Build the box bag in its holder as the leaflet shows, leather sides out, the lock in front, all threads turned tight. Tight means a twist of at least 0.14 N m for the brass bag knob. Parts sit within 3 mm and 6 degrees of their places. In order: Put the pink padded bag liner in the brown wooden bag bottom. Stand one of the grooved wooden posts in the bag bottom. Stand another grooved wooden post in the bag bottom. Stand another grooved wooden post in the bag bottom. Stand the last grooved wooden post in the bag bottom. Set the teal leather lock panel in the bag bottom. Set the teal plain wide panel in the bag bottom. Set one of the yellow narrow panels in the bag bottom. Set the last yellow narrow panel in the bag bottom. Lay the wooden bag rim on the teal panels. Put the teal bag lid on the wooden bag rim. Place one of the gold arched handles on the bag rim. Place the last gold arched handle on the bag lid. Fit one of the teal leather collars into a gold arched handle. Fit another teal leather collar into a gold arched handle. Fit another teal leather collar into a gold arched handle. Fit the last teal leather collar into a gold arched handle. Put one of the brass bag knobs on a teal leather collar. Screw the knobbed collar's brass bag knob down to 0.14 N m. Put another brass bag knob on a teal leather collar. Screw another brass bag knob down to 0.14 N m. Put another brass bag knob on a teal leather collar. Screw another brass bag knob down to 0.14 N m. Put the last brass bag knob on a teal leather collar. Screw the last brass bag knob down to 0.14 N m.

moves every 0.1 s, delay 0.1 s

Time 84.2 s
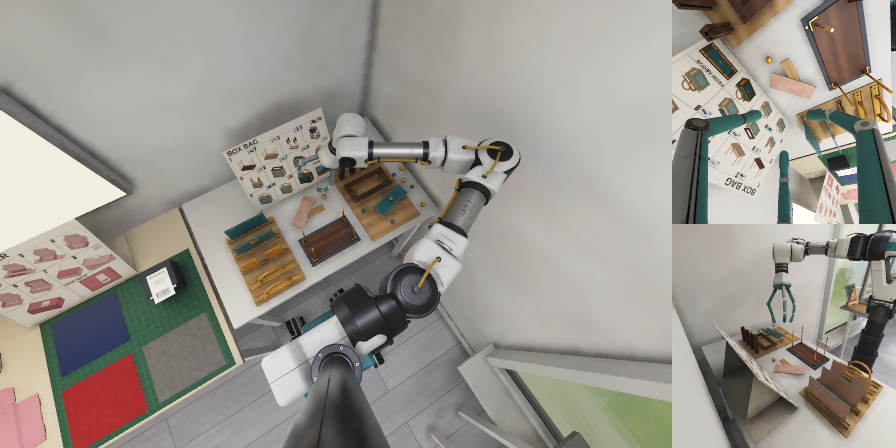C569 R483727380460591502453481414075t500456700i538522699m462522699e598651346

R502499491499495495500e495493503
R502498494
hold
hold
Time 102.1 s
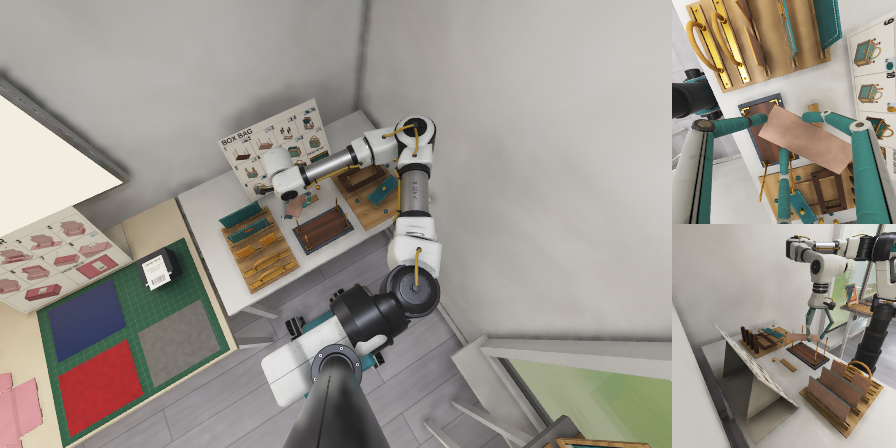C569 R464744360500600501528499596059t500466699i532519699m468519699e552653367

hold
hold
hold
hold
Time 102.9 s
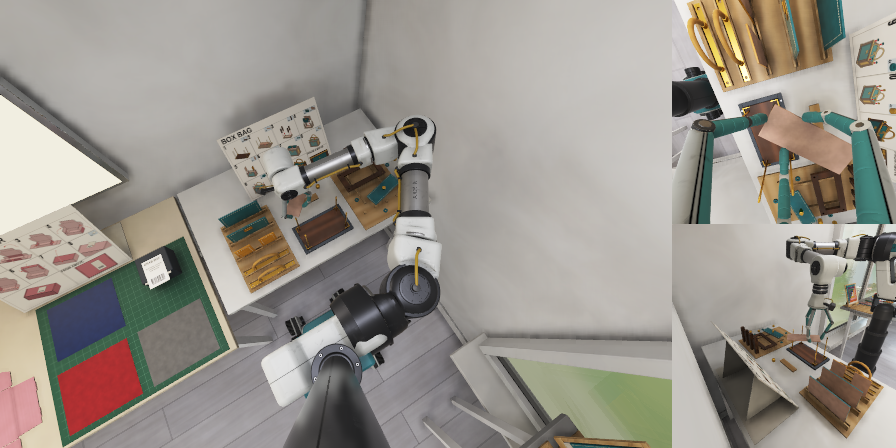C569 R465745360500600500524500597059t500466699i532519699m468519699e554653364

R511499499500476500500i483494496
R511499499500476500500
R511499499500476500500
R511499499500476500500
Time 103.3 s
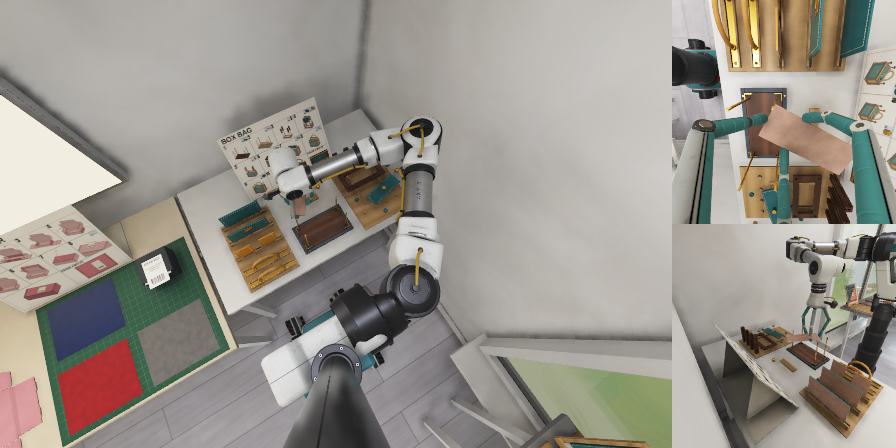C569 R469745360500600500497500600059t500466699i532519699m468519699e558653364

R511499499500475500500e511496498
R511499499500475500500
R511498499500475500500
R511498499500476500500
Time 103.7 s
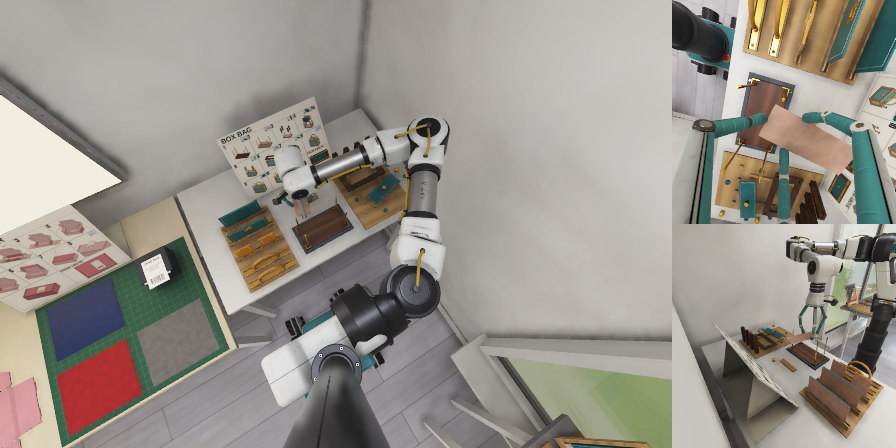C569 R473744360500600500469500595059t500466699i532519699m468519699e561651363

R511498499500476500500
R511499499500476500500
R511499499501476500500i484493497m517494497
R511499499501476500500
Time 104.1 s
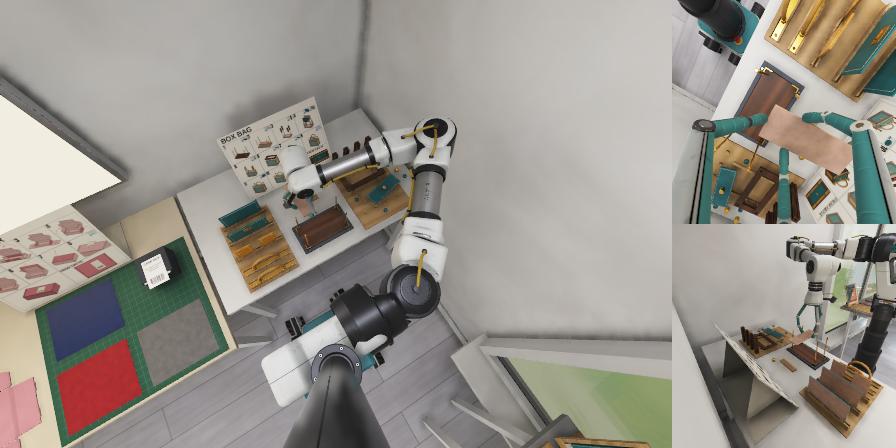C569 R476744360500600500444500583059t500466699i532519699m468519699e565651362

R511499499500476499500e511497497
R511499499500475499500e511496497
R510499499500475500500e512496496
R511499499500475500500
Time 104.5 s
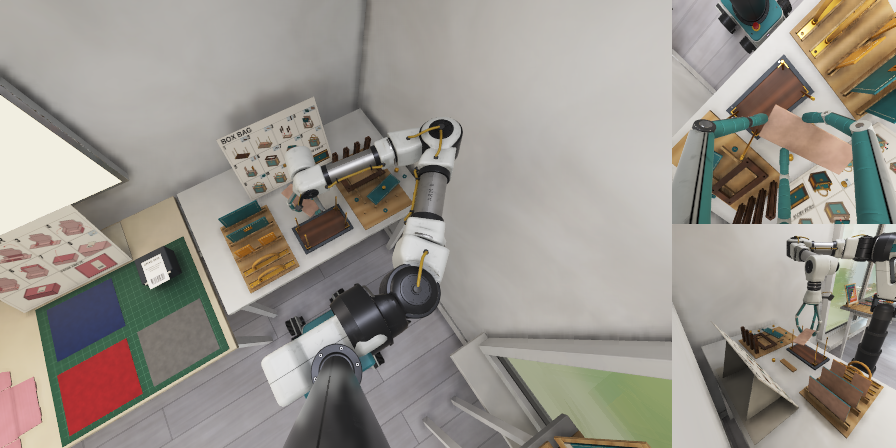C569 R480745360500600500423500563059t500466699i532519699m468519700e568651361

R511499499500476500500
R511499500500476500500
R511499500500476500500
R511499499500476500500
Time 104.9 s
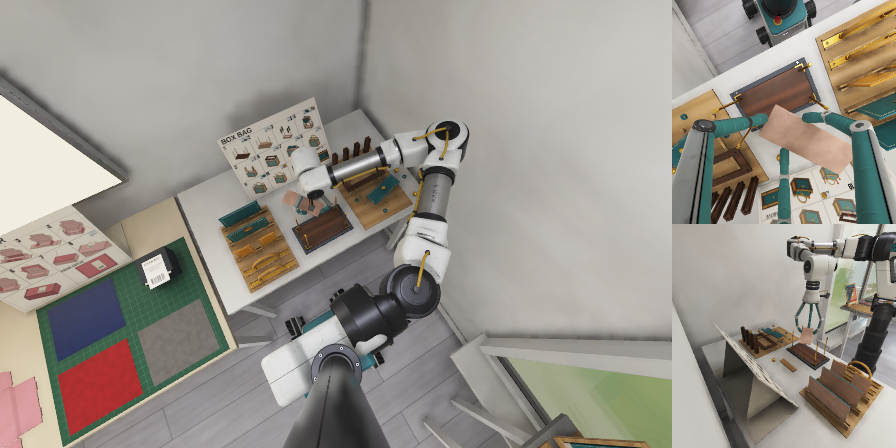C569 R484745361500600500408500539059t500466699i532519699m468519700e572651360

R511498499500476500500
R511499499500476500500
R511499499501475500500
R511499499501475500500
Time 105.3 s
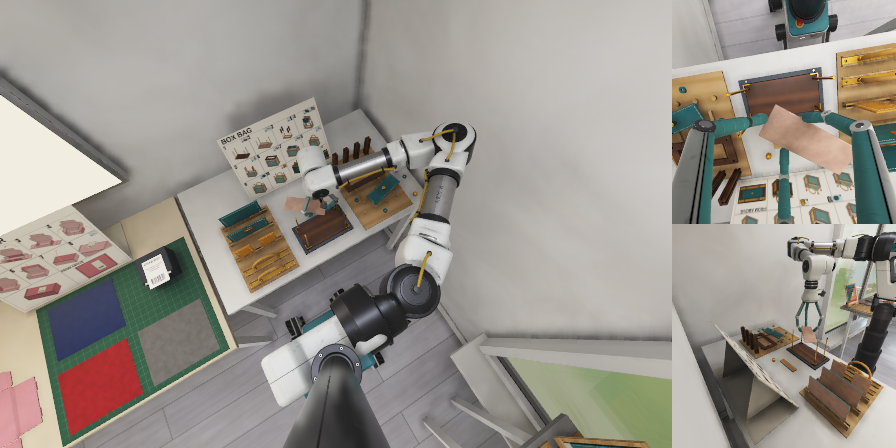C569 R487745361499600500401500512059t500466699i532519699m468519700e576651358

R511499499500476499500e512497495
R511499499500476499500e512497495
R510500499500476500500e512498495
R510500499500476500500e513499494
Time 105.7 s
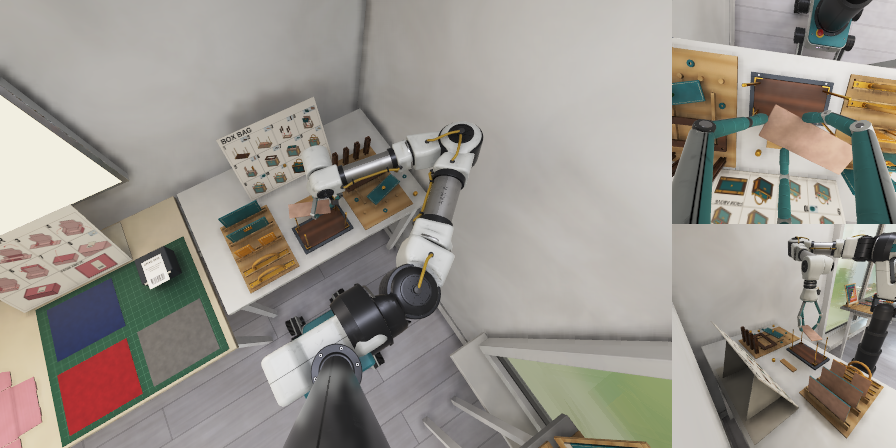C569 R491744361500600500401500484059t500466699i532519699m468519700e579650357

R511501500500476500500
R514507499500478499500
R516513500500480500500
R516530499500487500500
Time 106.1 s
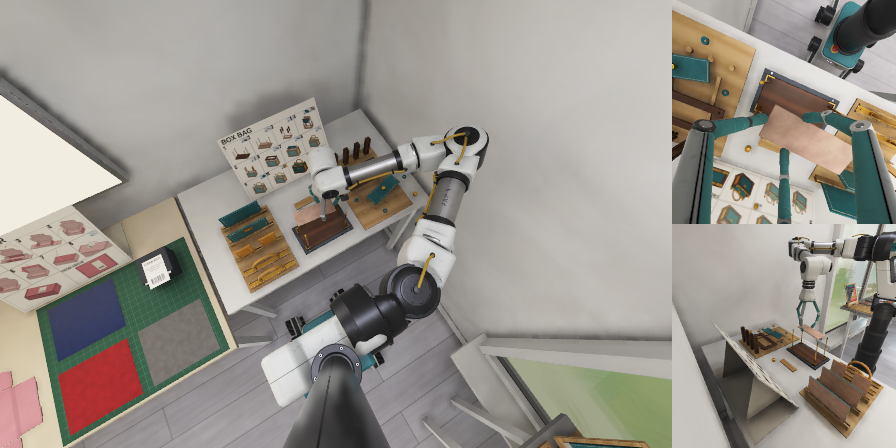C569 R495747361500600500409500458059t500466699i532519699m468519700e583651355

R513547499
R508561499
R503566499e492526503
R501563498e489524504
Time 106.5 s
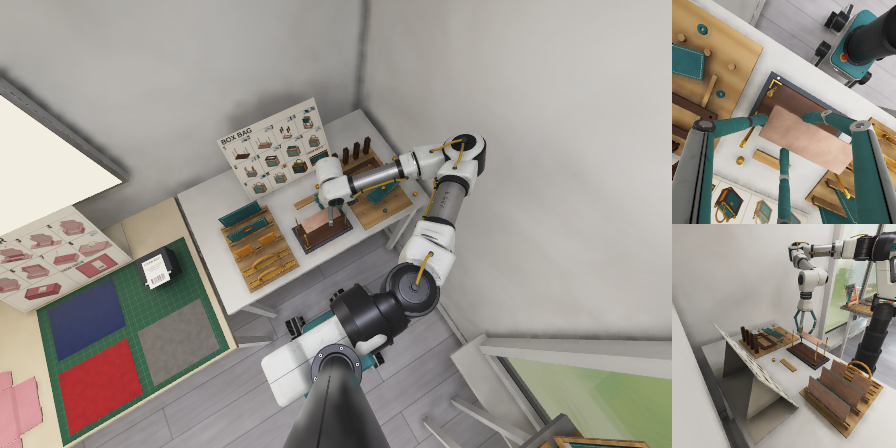C569 R499762362500600499413500450059t500466699i532519699m468519700e585657354

R500556498
R500545498t500507499i483494496m517494496
R500534499
R500520499
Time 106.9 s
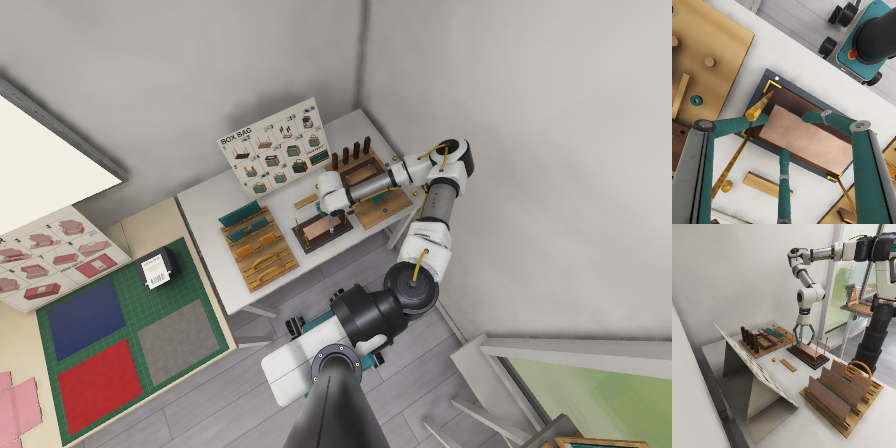C569 R499781361500600499413500450059t500466699i532519699m468519699e580664356

R499509499
R499502498
hold
hold
hold
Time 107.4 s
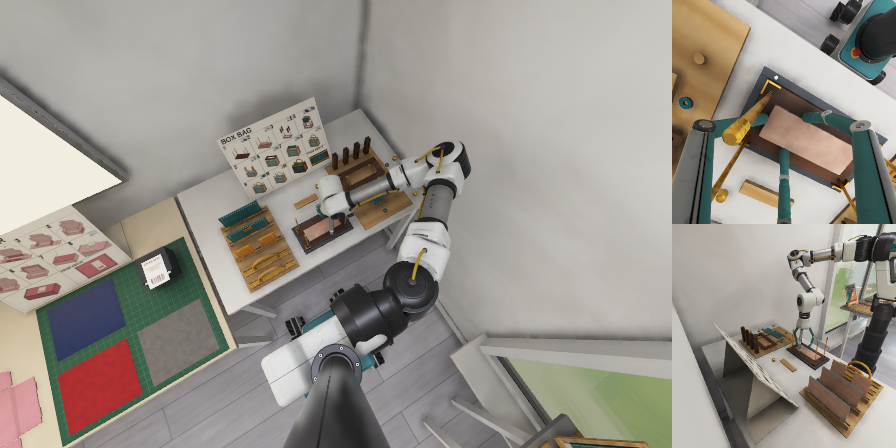C569 R499785361500600499413500450059t500466699i532519699m468519699e579667356

hold
R501499499
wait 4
Rt500503500i492497499m509497499
Rt500499500i500500501m500500501
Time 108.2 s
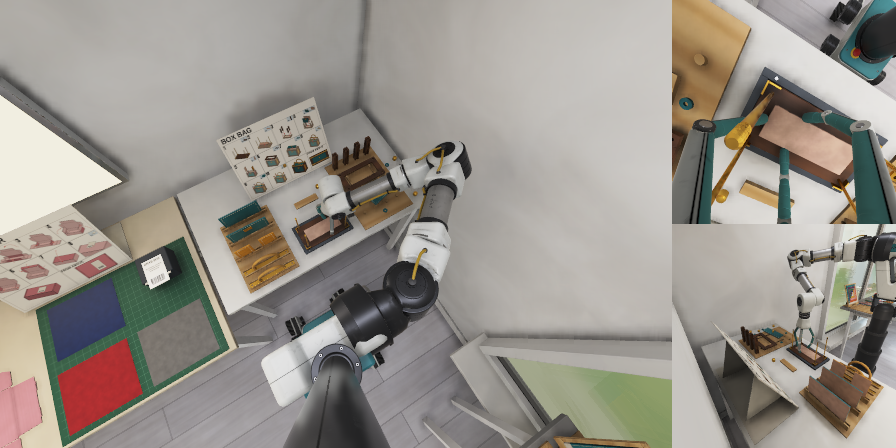C569 R500785361500600500413500450059t500466699i532519699m468519699e579667356

Ri501500500m499501500
Rt500499500i501501500m499501500
R499499499500501500500t500498500i501501499m498501499
Rt500497500i502501500
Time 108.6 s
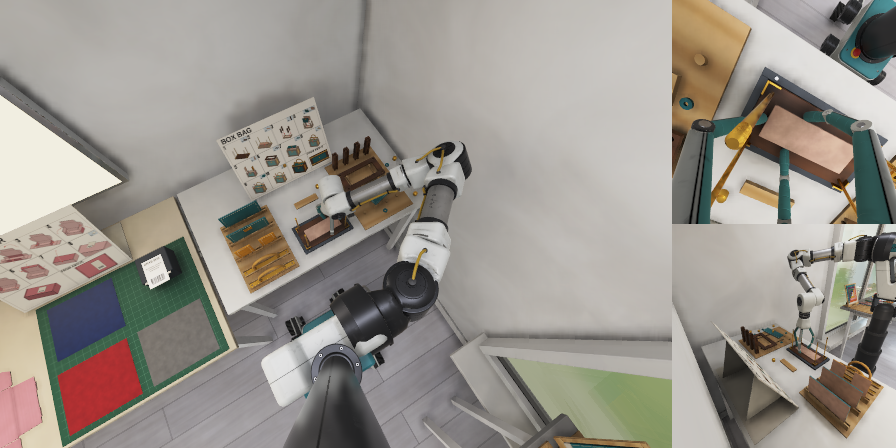C569 R500785361500600500413500450064t500465699i534520700m466520700e579667356

Rt500494500i503502500m496502500
Rt500495500i502501500m498501500
Ri501500500m499500500
hold
